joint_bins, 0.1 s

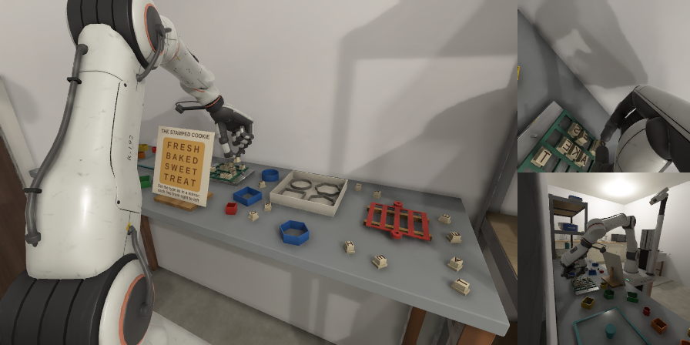R joints -27 29 79 -51 67 17, 696 211 873, -15 -33 -93, 99 -2 -15, 2, tips 24 49 155, 26 80 157, 9 64 89, -14 61 79, -31 60 72. Torso joints 355. Base. Camera -25 -268 1189, 81 44 -39, 47 -88 -2

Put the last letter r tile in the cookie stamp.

128 128 128 128 128 128 0 128 128 128 128 128 128 128 128 128 128 128 128 128 128 128 128 128 128 128
